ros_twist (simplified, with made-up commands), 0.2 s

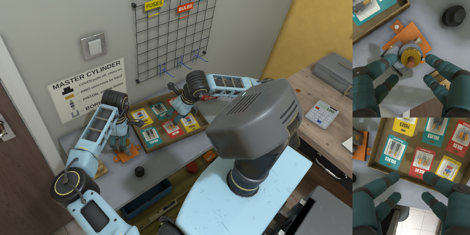R 423 -212 159, 29 2 -96, 7 -100 0, 34, tips 18 -25 131, 19 25 131, -19 25 131, -19 -25 131. L 515 -7 92, 0 0 -100, -68 73 0, 40, tips 19 28 131, 19 -28 131, -19 -28 131, -19 28 131. Base. Camera 6 301 933, 41 -50 -76, -71 -70 8

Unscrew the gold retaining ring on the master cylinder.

right_twist: {linear: {x: 0.000, y: 0.000, z: 0.000}, angular: {x: 0.00, y: 0.00, z: 0.00}}
right_gripper: {position: 0.033}
right_thumb: {thumb_x: 0.000, thumb_y: 0.000, thumb_z: 0.000}
right_index: {index_x: 0.000, index_y: 0.000, index_z: 0.000}
right_middle: {middle_x: 0.000, middle_y: 0.000, middle_z: 0.000}
right_ring: {ring_x: 0.000, ring_y: 0.000, ring_z: 0.000}
left_twist: {linear: {x: 0.000, y: 0.000, z: 0.000}, angular: {x: 0.00, y: 0.00, z: 0.00}}
left_gripper: {position: 0.041}
left_thumb: {thumb_x: 0.000, thumb_y: 0.000, thumb_z: 0.000}
left_index: {index_x: 0.000, index_y: 0.000, index_z: 0.000}
left_middle: {middle_x: 0.000, middle_y: 0.000, middle_z: 0.000}
left_ring: {ring_x: 0.000, ring_y: 0.000, ring_z: 0.000}
cmd_vel: {linear: {x: 0.000, y: 0.000}, angular: {z: 0.00}}
